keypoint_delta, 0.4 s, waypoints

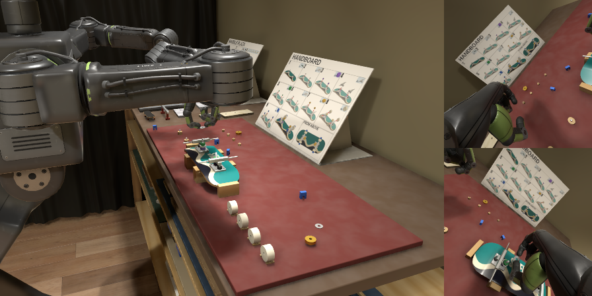R -53 309 942, -1 100 0, 93 0 36, 4, tips 19 32 107, 19 58 108, 6 45 64, -10 43 57, -22 41 52. L -76 295 1203, 0 100 0, -100 0 -1, 16, tips 17 -25 106, 17 -69 108, 6 -43 74, -10 -40 66, -21 -39 60. Base. Camera 425, 0 36 93, 100 1 0

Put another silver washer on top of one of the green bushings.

R489522508505500502497500499t500504497i501496498m500500500r500500500l500500500 L501500499503500501494500501t500500500i500500500m500500499r500500499l500500499 B500500500
